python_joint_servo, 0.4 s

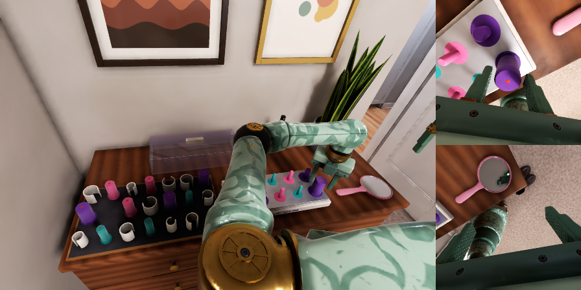R joints 100 55 -76 87 -141 140 160, 495 -356 250, 0 0 -100, 0 -100 0, 110. L joints 89 0 -90 76 119 -108 83, 462 -56 92, 0 0 -100, -46 -89 -1, 50. Torso joints 389. Base. Camera -56 275 638, 77 4 -64, 10 -99 6
right.servo_j([1.745, 0.957, -1.320, 1.526, -2.468, 2.439, 2.785])
right.gripper.move(0.110)
left.servo_j([1.558, 0.008, -1.568, 1.326, 2.076, -1.886, 1.442])
left.gripper.move(0.050)
torso.move(0.389)
base.move(0.000, 0.000, 0.000)

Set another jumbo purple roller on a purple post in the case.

left.servo_j([1.600, 0.014, -1.549, 1.338, 2.133, -1.926, 1.466])
